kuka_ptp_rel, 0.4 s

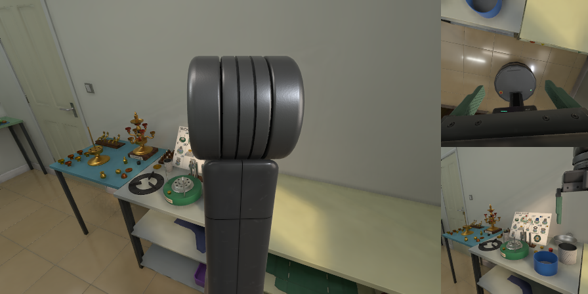R joints -6 15 96 0 70 7, 446 -24 1149, 0 -1 -100, 0 -100 1, 110. Torso joints 535. Base. Head 5 28. Camera -78 9 1605, 88 8 -47, 9 -100 0

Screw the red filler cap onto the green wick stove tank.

PTP_REL {A1 -3.10, A2 -0.05, A3 0.80, A4 0.00, A5 -0.75, A6 3.09}
